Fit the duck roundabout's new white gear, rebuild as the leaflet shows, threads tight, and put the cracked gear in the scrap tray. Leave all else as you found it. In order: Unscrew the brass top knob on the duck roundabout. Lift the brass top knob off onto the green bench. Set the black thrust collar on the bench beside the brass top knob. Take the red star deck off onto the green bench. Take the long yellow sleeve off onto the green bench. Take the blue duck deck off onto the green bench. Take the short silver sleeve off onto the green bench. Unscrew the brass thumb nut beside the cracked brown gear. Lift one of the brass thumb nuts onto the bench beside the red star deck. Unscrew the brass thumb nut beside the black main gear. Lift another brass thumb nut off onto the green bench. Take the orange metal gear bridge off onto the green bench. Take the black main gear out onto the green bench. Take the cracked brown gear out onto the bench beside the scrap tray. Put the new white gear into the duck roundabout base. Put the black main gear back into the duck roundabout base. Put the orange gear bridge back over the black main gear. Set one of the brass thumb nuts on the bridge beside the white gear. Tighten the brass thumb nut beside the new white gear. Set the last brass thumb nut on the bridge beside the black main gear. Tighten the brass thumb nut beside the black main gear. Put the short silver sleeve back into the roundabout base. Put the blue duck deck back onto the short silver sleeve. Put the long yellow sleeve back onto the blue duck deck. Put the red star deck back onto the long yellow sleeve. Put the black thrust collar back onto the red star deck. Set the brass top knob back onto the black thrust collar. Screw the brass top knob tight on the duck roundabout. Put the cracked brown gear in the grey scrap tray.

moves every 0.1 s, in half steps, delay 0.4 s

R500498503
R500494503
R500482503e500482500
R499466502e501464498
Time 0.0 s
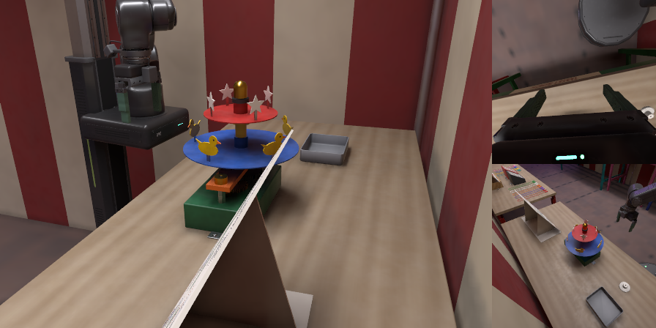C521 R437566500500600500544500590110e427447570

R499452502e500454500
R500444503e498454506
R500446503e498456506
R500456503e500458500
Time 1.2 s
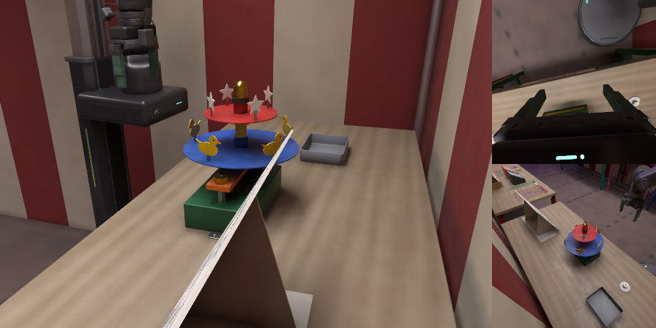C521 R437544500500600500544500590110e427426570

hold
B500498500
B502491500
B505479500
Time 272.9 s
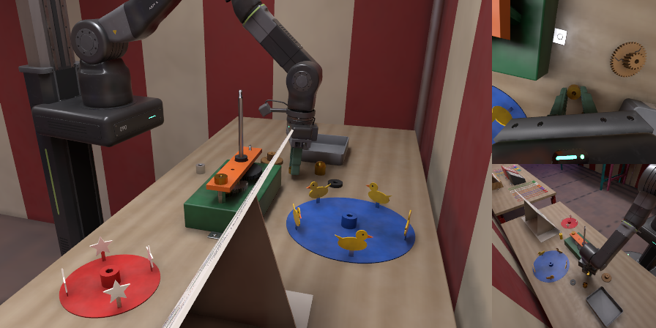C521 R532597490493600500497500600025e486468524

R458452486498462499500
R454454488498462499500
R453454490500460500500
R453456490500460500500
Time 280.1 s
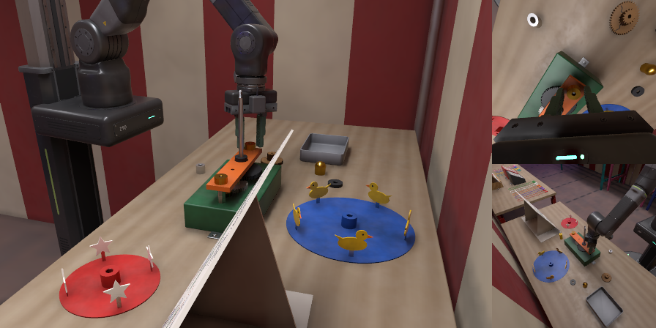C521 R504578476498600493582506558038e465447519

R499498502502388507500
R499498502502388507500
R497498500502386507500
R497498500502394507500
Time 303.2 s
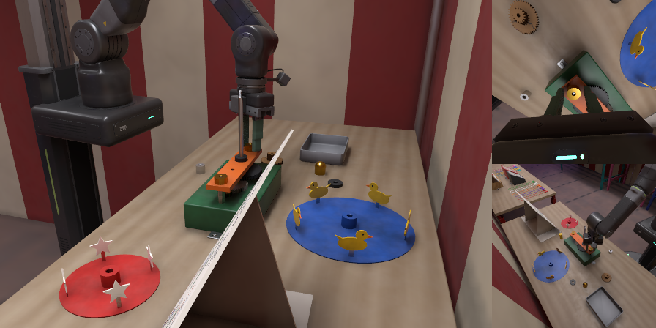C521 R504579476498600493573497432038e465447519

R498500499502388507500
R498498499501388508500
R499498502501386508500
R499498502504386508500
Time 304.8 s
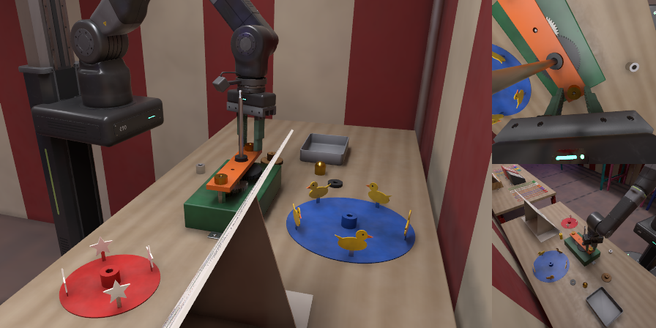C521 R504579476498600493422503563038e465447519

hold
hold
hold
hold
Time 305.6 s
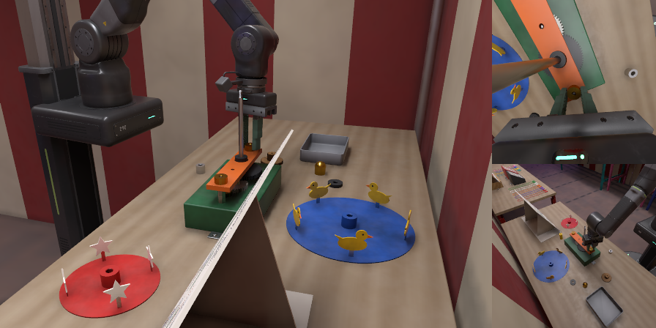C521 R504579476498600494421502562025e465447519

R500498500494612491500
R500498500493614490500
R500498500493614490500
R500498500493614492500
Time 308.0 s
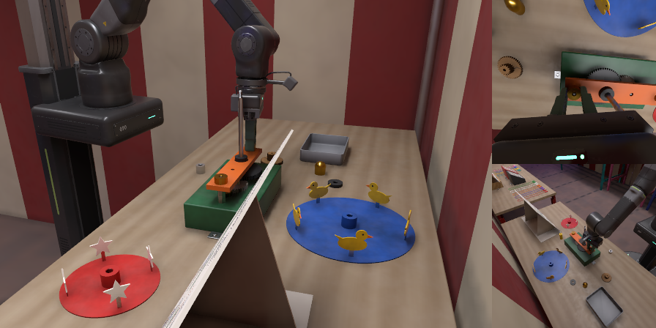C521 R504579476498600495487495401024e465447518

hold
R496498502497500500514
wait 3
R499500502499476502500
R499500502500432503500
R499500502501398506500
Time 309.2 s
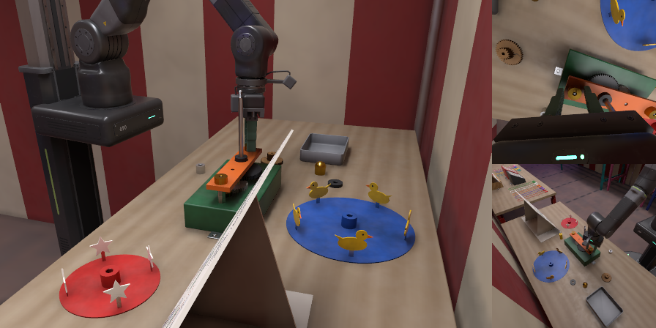C521 R504579476498600493530494405038e465447519

R497498500502388507500
R497500500501388508500
R499500502501386508500
R499498502503386510500
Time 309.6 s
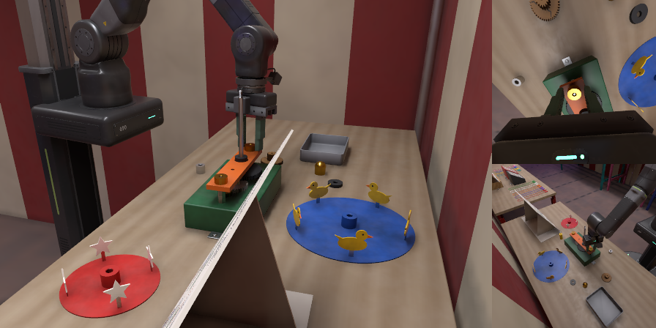C521 R504579476498600493591499459038e465447519

R499498502504388508500
R497498500502388507500
R498498499502386507500
R499498502501386508500
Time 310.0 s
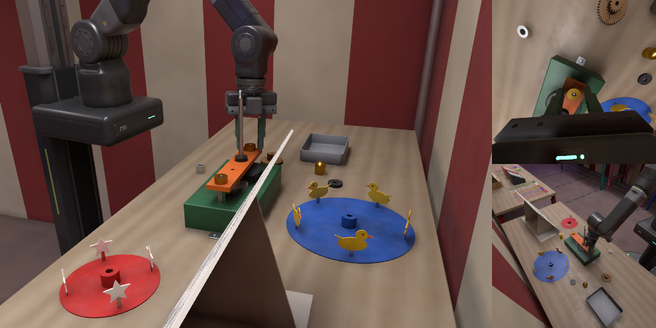C521 R504579476498600493592505539038e465447519

R499500502501386508500
R499500502502386507500
R498498499502388507500
R499498502502388507500
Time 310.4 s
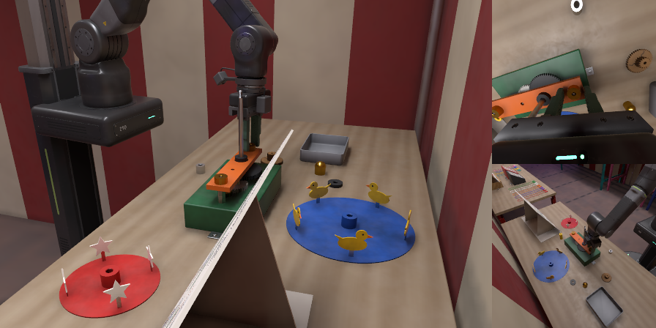C521 R504579476498600493532507594038e465447519

R499498502501386508500
R499498502501410506500
R499498502500456503500
hold
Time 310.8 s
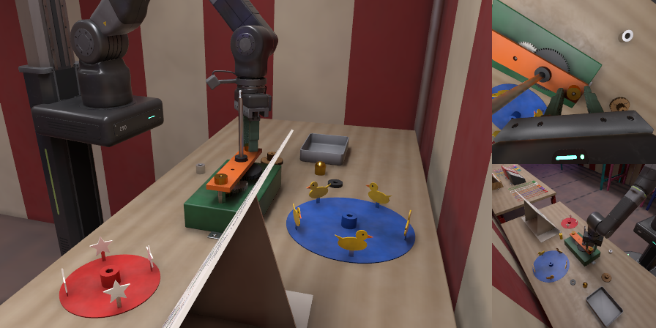C521 R504579476498600493452505588038e465447519

hold
R497500500500500500462
hold
hold
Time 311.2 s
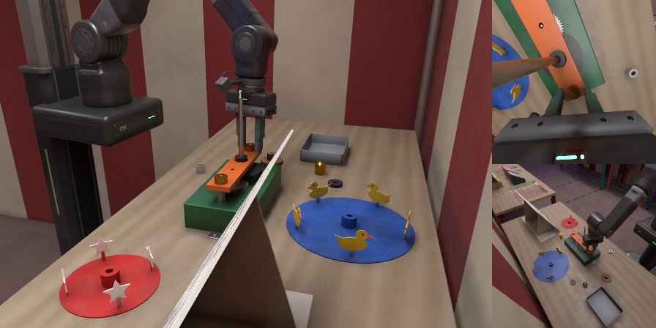C521 R504579476498600493421503561038e465447519

hold
R499498502
hold
R499498502500520497500
R499498502498556496500
R499498502498584493500
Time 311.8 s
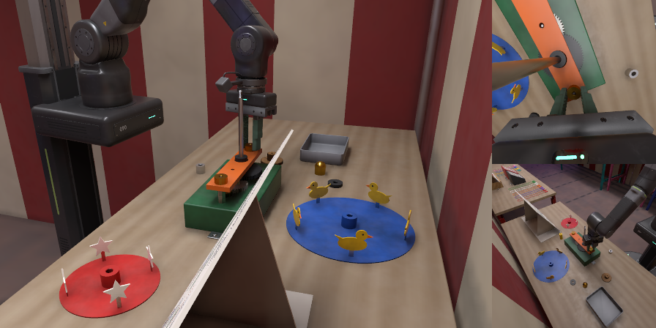C521 R504579476498600493421503561025e465447519

R499498502496594492500
R497498500496596492500
R499498502498594493500
R499498502498594493500
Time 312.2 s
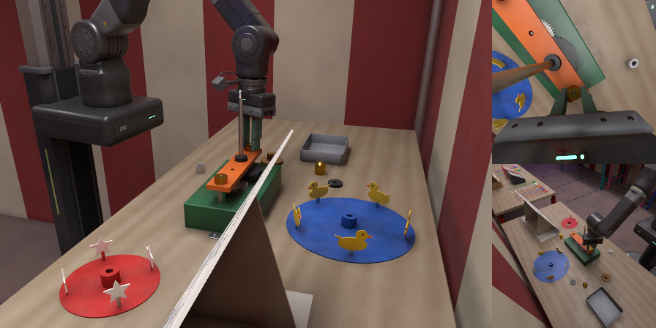C521 R504579476497600494446504584025e465447519

R499498502496596492500
R498500503495576494500
R499500502497538498500
R499500502
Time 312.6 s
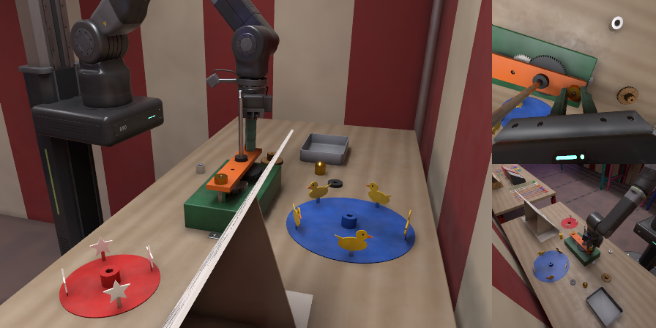C521 R504579476497600494510506599025e465447519

hold
hold
R499500502498500499518
hold
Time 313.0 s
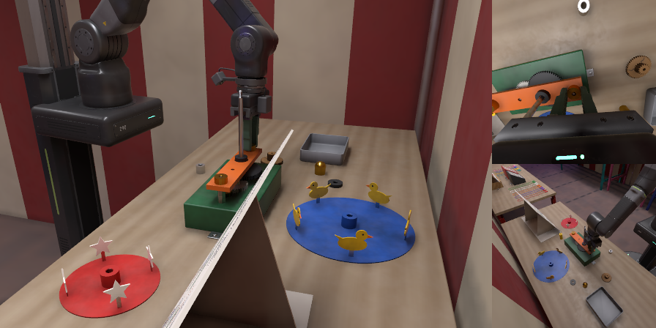C521 R504579476498600494544506590025e465447519

hold
R499500502499498502500
hold
hold
R499486502
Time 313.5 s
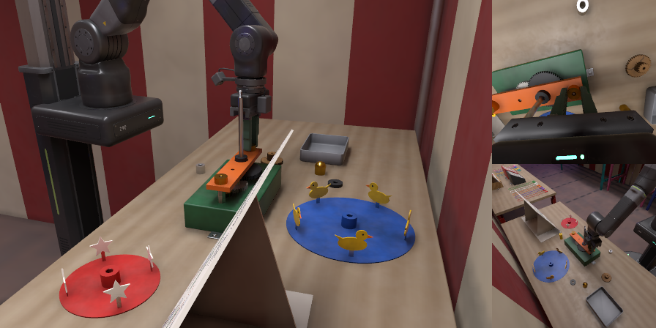C521 R504579476499600494544506589024e465447519

R499464504
R496454509500498503500
R489460519502492507500
R479476522508486513504
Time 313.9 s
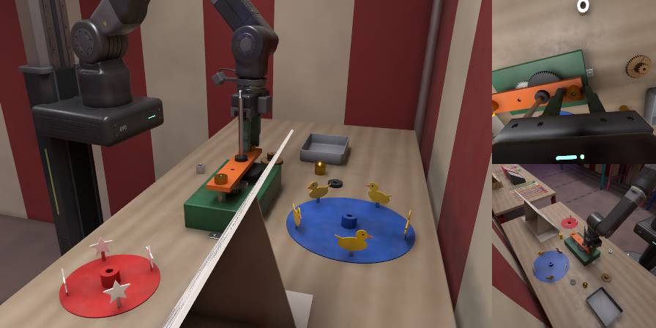C521 R504578476498600494544507590043e465447519

R468494523510480520500
R462504524511478523500
R459508525511476526500
R461510523508476526500
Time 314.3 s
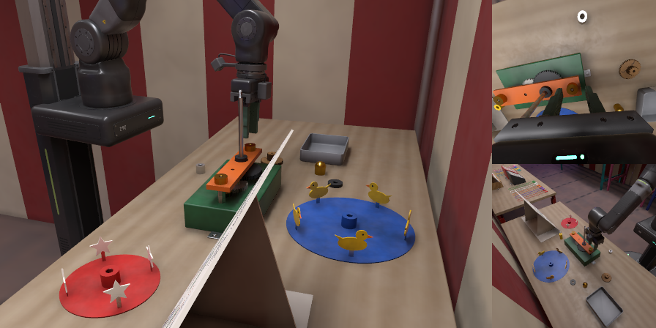C521 R502571479493600496538506592043e461442522

R463512523508476526500
R465512524505474526500
R463514523505474526500
R464514525504476525500
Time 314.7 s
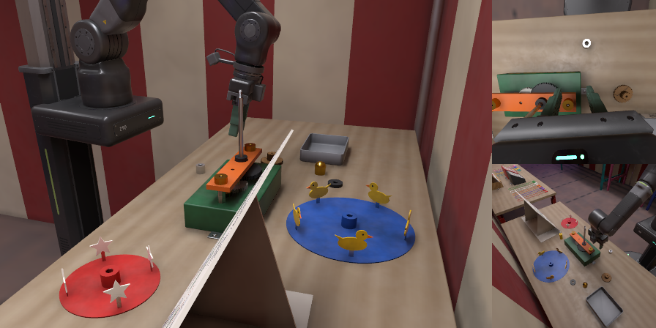C521 R494572484476597500521505598047e464444523

R463514523501476526500
R465516524501474526500
R465520524501474526500
R465526524499474524500
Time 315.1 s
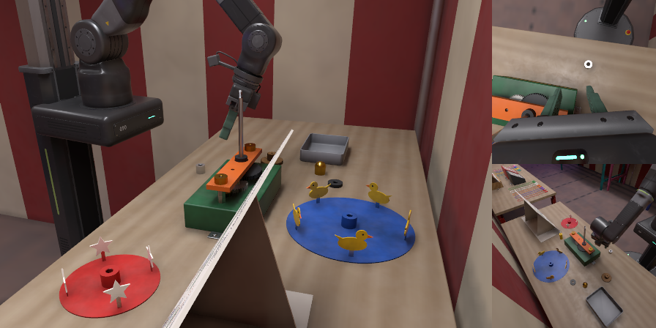C521 R486575489458591498502503600047e469448525

R463532523497474525500
R463538523495474524500
R463546523495476524500
R469548519495478521500
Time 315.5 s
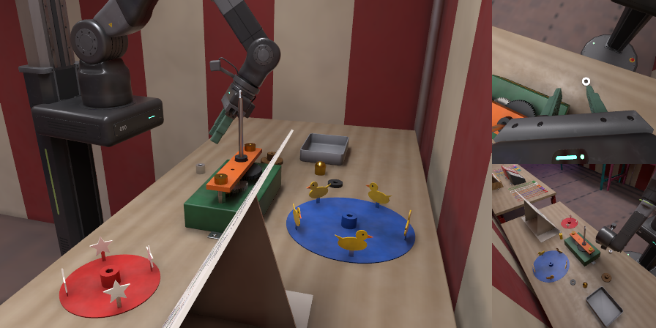C521 R479580493443581488482501598047e475453529

R476546515496484515500
R486532509497490508500
R492514504
hold
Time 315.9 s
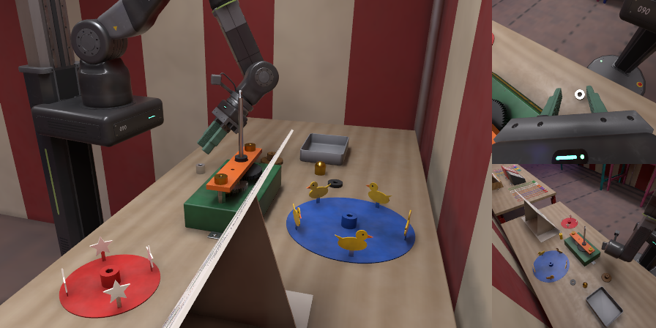C521 R472589498433570474464500593047e485463534

hold
hold
hold
R498500499
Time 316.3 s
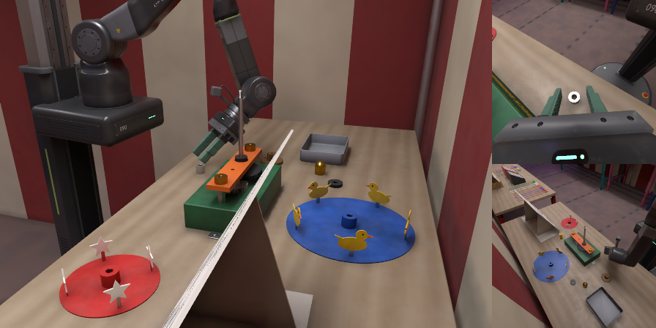C521 R470594499432567470460500592047e488467535

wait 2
R500498500
hold
R500502500
R498516499
R498530499
R498536499
R497534500
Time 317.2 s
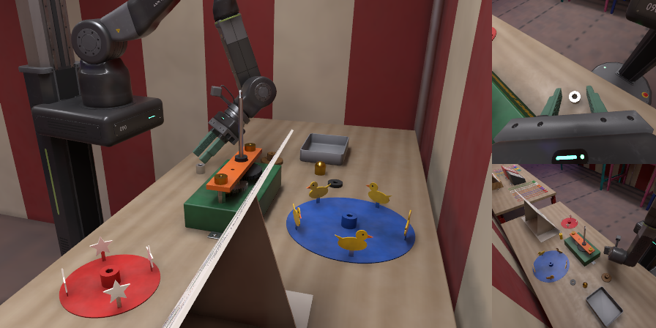C521 R471594499432567470460500592047e488468535

R497520500
hold
hold
hold
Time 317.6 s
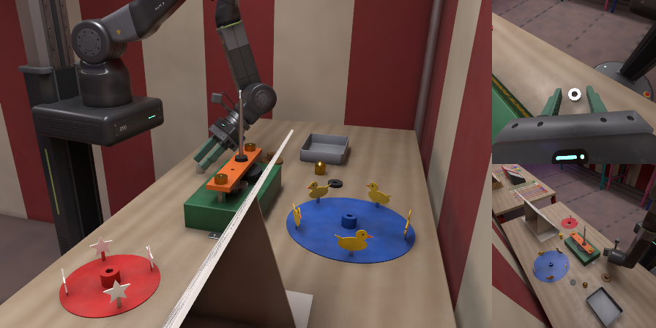C521 R471600499432567470460500592047e492474534

R500500500500500500460
R500500500500500500460
R497498500500500500460
R497498500
R497498500500500500462
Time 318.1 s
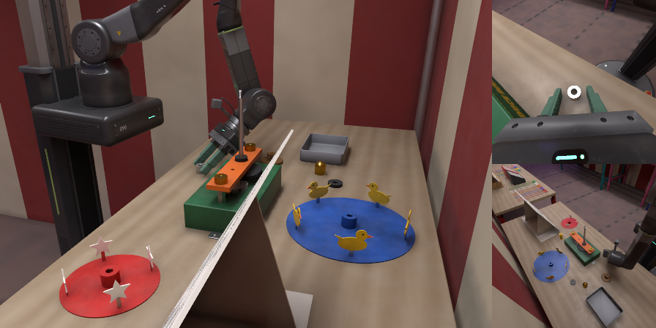C521 R471602499432567470460500592047e492475534

hold
R497496500
R498490499
R500478500500498500500
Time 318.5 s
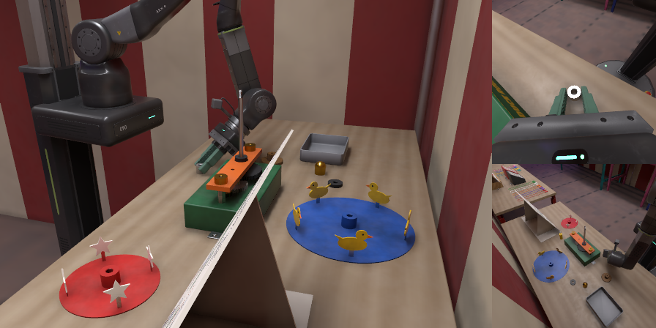C521 R471602499432567470460500592023e492475534

R501462498
R509442492500492500500
R522424477499482502500
R536412465498472503500
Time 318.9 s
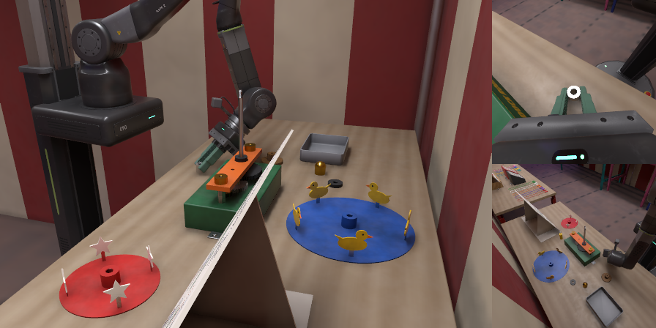C521 R471600499432567470460500592023e491473535

R543408459498468503500
R544408458499466502500
R542406454499464502500
R541406451500464500500
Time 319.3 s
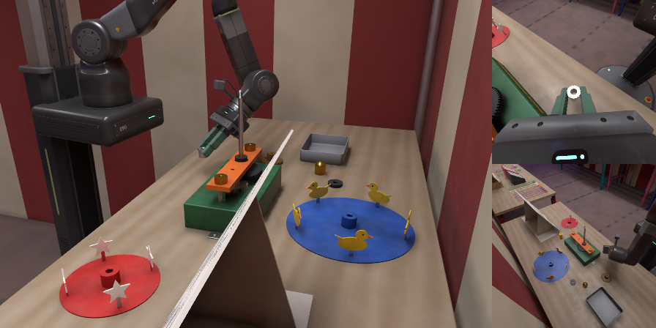C521 R475585494435566462449500586023e484461536

R540408450501464498500
R536408447501462498500
R534410448502462497500
R534410448504462495500
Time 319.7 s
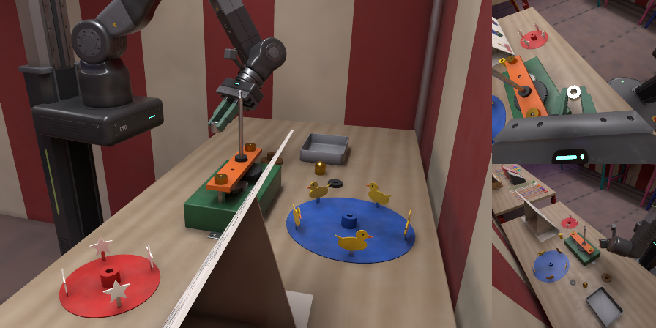C521 R485565485447566447429499570023e473449537

R532412447504462495500
R529424444501468498500
R521448441497476500500
R514478448496484502500
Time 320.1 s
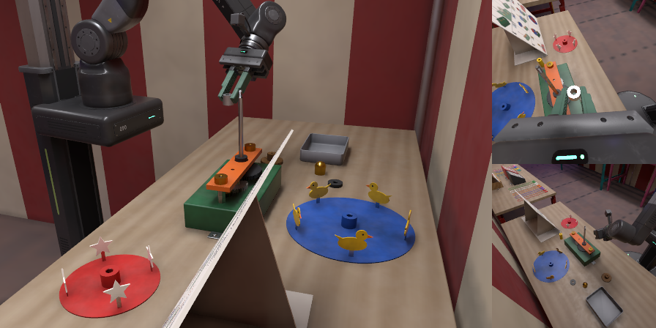C521 R493546473464568436412500548023e460437537

R506506462494490501500
R503518480
hold
R497500500
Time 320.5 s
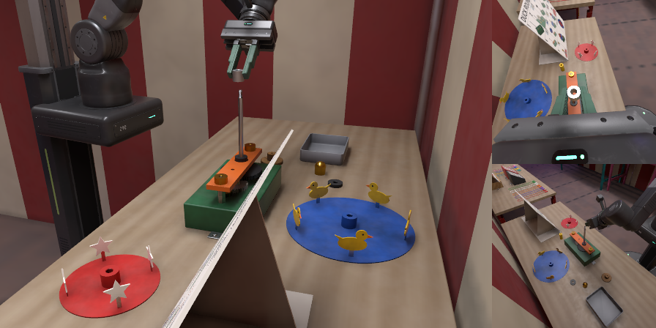C521 R498535462477568431405500531023e452433534

hold
hold
hold
R497502500
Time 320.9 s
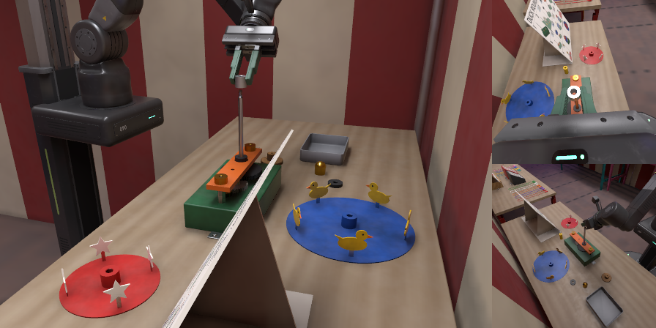C521 R499537459478567429404500529023e454435532

R497506500
R497516500
R499526502
R499536502
R499546502
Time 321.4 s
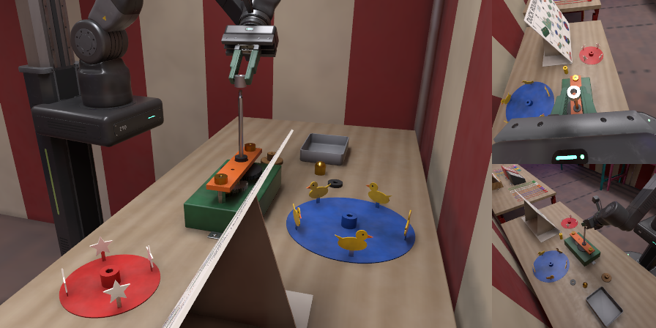C521 R498537459478567429404500529023e454435532

R497568500
R498586499
R500596500
R499594502
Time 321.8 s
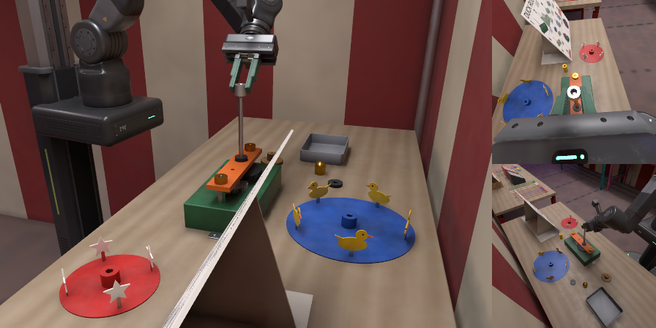C521 R499544459478567429404500530023e459438530

R499578502
R499558502
R499540502
R497530500
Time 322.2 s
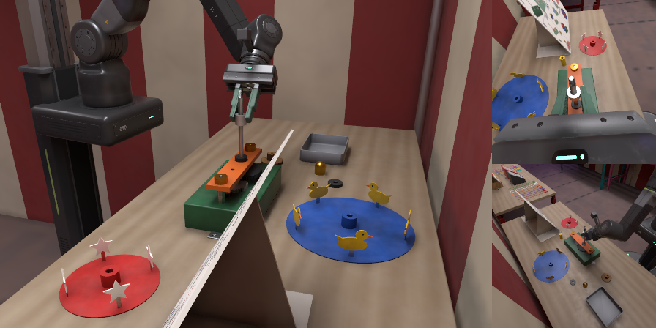C521 R499562459478567429404500530023e469449524

R497514500
hold
hold
R499500502500500500523
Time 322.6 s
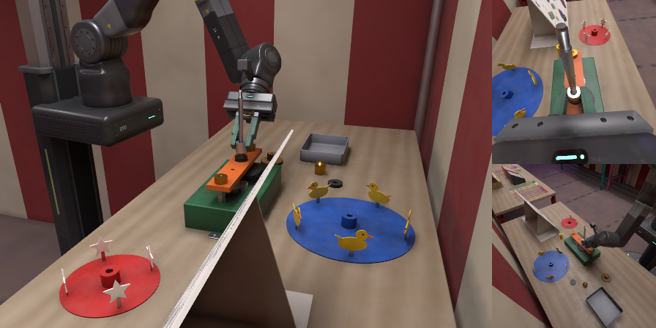C521 R499574459478567429404500529023e475455521

hold
hold
hold
hold
R497498500
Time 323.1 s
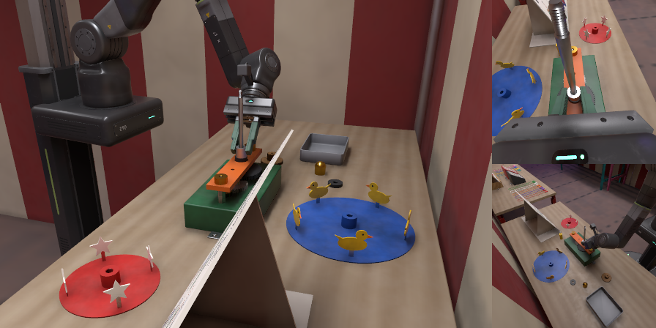C521 R499575459478567429404500529023e475456521

R498496503
R502480514
R509464529
R512454541
R517456540500500500510
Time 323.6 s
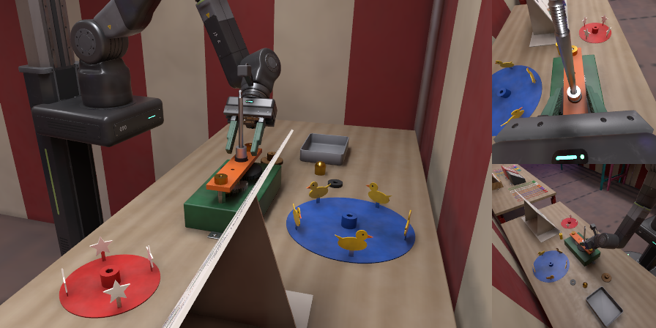C521 R498576459478567429404500529046e475456521

R529476524502498501500
R544500501503496500500
R564520478503492500500
R577528463507488498500
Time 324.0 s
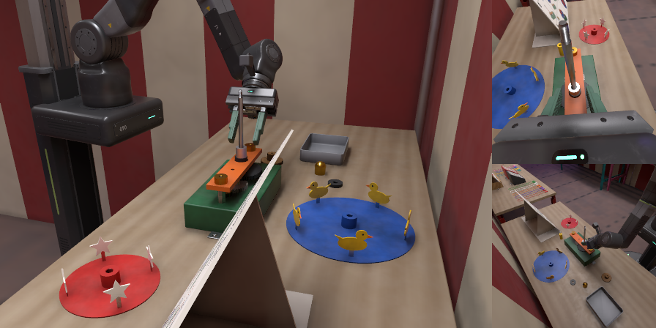C521 R501568465479567429404500529046e472450528

R583530449515484496500
R581528438521484495500
R578528431522482494500
R577528430524482495500
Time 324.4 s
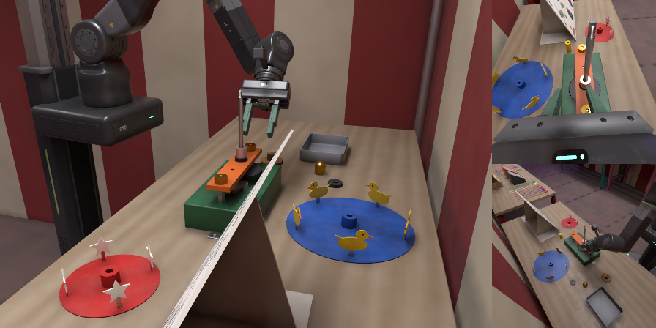C521 R512569464481568429403500525046e477456527

R574526430522480497500
R576526432520476497500
R574524428517472498500
R570524430513472500500
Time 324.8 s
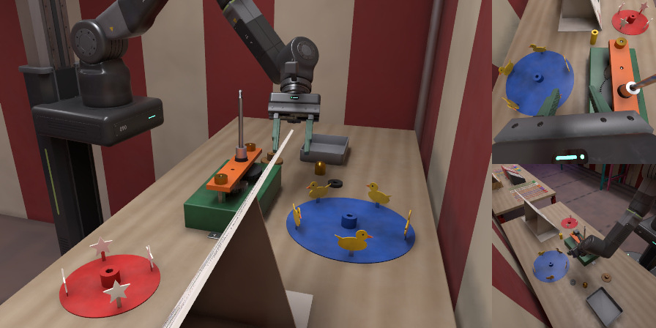C521 R529576451491579439401500513056e481465518

R554534443508476499500
R537544460506482499500
R518546479503490500500
R505542494
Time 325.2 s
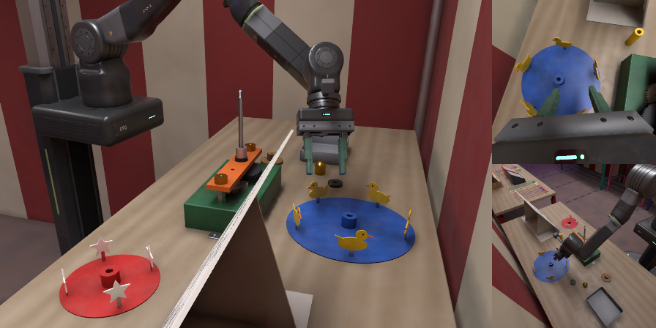C521 R546582436502587450400500496056e486479509

R499526502
hold
hold
hold
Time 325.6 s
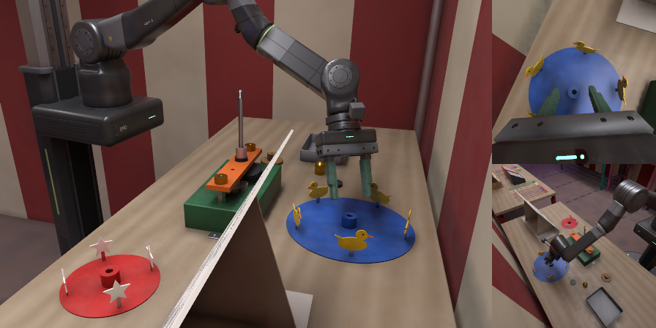C521 R553591428507589454401500485056e488491504

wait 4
R499516502
R498532503
R498540503
R499534502
